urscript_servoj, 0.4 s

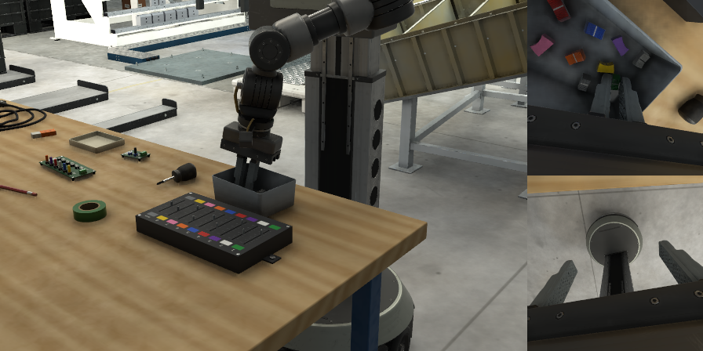R joints 137 16 -106 127 -60 34 -156, 375 -96 343, 0 0 -100, 0 -100 0, 110. L joints 84 12 -109 68 -58 6 155, 611 95 22, 5 -19 -98, 10 -98 20, 12. Torso joints 744. Camera 1668 761 533, -80 -47 -36, -50 87 -2
servoj([2.3872, 0.2763, -1.8517, 2.2102, -1.0406, 0.5972, -2.7265]) # right
rq_move(0) # right
servoj([1.4747, 0.2107, -1.9052, 1.1932, -1.0137, 0.0969, 2.6981]) # left
rq_move(226) # left
set_torso([0.744])

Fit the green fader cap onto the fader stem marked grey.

servoj([2.3874, 0.2748, -1.8513, 2.2093, -1.0405, 0.5976, -2.7258]) # right
servoj([1.4976, 0.1963, -1.9453, 1.3567, -1.0318, -0.1736, 2.7940]) # left
